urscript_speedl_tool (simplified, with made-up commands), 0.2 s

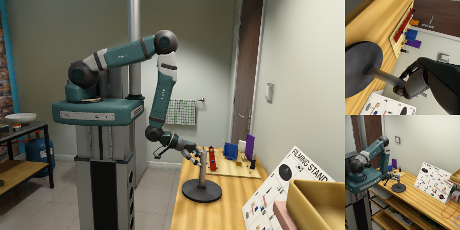R 133 380 823, 65 49 -58, 66 1 75, 10, tips 18 29 124, 17 64 125, 7 45 63. Base. Camera 511, 0 21 98, 100 -2 0

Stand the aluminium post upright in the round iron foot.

speedl(in_tool([0.007, -0.004, 0.004, 0.00, 0.00, 0.00]), a=5)
rq_move(255)
set_thumb([0.000, 0.000, 0.000])
set_index([0.000, 0.000, 0.000])
set_middle([0.000, 0.000, 0.000])
set_base([0.000, 0.000, 0.00])
